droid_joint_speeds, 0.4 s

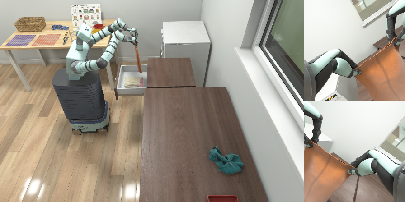R joints 122 57 -62 89 93 -88 92, 654 -63 1153, 33 26 -91, 94 0 34, 0, tips 14 34 105, 20 44 106, 3 41 105. L joints 114 52 -48 89 90 -98 92, 654 71 1151, 33 -26 -91, -94 0 -34, 0, tips 11 -30 105, 14 -41 105, 4 -41 106. Torso joints 121. Base. Camera 757 -1874 2169, 1 72 -70, 100 -4 -3

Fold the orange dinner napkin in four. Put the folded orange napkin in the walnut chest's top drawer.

[0.01, -0.01, 0.00, 0.00, 0.00, -0.01, 0.01, 1.00, 0.000, 0.000, 0.000, 0.000, 0.000, 0.000, 0.000, 0.000, 0.000, -0.01, 0.01, 0.00, 0.01, 0.00, 0.00, 0.00, 0.99, 0.000, 0.000, 0.000, 0.000, 0.000, 0.000, 0.000, 0.000, 0.000, 0.000, 0.000, 0.013, 0.000]
